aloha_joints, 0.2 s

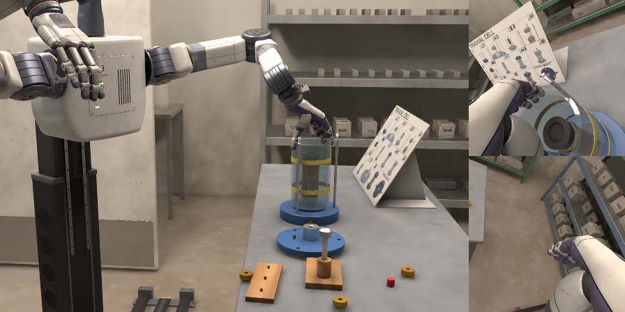R joints 118 76 -85 108 -93 88 -147, 497 -379 450, 0 0 -100, 100 0 0, 96, tips 15 -12 123, 21 106 124, 4 106 125, -13 107 122, -28 104 102. L joints 114 65 -123 114 60 -92 116, 508 413 222, 1 1 -100, -39 -92 -1, 96, tips 15 16 121, 21 -110 122, 4 -109 125, -12 -106 122, -28 -102 104. Torso joints 736. Base. Camera 1386 -1022 577, -61 76 -23, 78 63 0
[1.998, 1.136, -2.153, 1.987, 1.055, -1.603, 2.032, 1.00, 0.015, 0.016, 0.121, 0.021, -0.110, 0.122, 0.004, -0.109, 0.125, -0.012, -0.106, 0.122, -0.028, -0.102, 0.104, 2.067, 1.321, -1.477, 1.889, -1.622, 1.533, -2.574, 1.00, 0.015, -0.012, 0.123, 0.021, 0.106, 0.124, 0.004, 0.106, 0.125, -0.013, 0.107, 0.122, -0.028, 0.104, 0.102, 0.736, 0.000, 0.000, 0.000]

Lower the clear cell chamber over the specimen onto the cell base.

[1.974, 1.134, -2.156, 1.985, 1.038, -1.588, 2.046, 0.99, 0.014, 0.010, 0.123, 0.020, -0.105, 0.123, 0.004, -0.104, 0.126, -0.012, -0.103, 0.123, -0.028, -0.103, 0.103, 2.066, 1.323, -1.477, 1.890, -1.621, 1.533, -2.575, 1.00, 0.015, -0.012, 0.123, 0.021, 0.106, 0.124, 0.004, 0.106, 0.125, -0.013, 0.107, 0.122, -0.028, 0.104, 0.102, 0.736, 0.000, 0.000, 0.000]
